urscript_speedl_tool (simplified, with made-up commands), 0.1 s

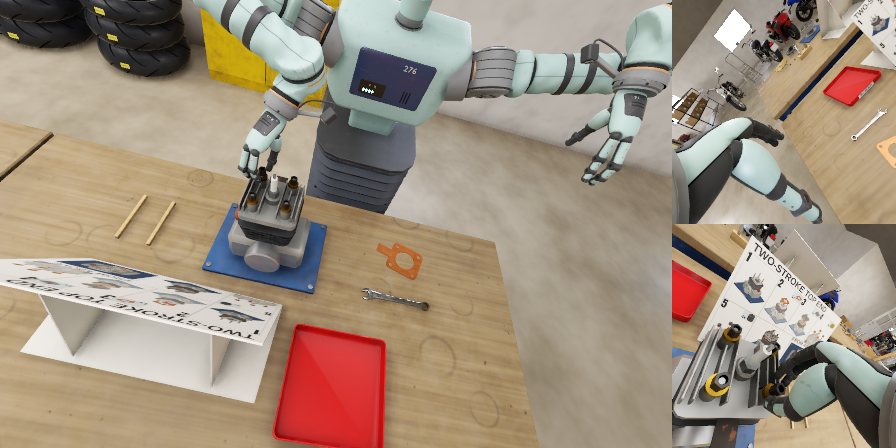R -57 437 429, 0 100 -2, -64 -1 -76, 23, tips 13 22 104, 20 57 105, 5 57 105. L 500 268 408, 0 100 0, 15 0 99, 81, tips 13 10 103, 18 -89 104, 3 -90 105. Base. Camera 665, 17 79 59, 98 -20 0

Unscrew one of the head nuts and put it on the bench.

right: speedl(in_tool([0.000, 0.000, 0.000, 0.04, 0.00, 2.10]), a=5)
right: rq_move(184)
right: set_thumb([0.000, 0.000, 0.000])
right: set_index([0.000, 0.000, 0.000])
right: set_middle([0.000, 0.000, 0.000])
left: speedl(in_tool([-0.003, 0.002, 0.000, 0.00, 0.00, 0.00]), a=5)
left: rq_move(0)
left: set_thumb([0.000, 0.000, 0.000])
left: set_index([0.000, 0.000, 0.000])
left: set_middle([0.000, 0.000, 0.000])
set_base([0.000, 0.000, 0.00])
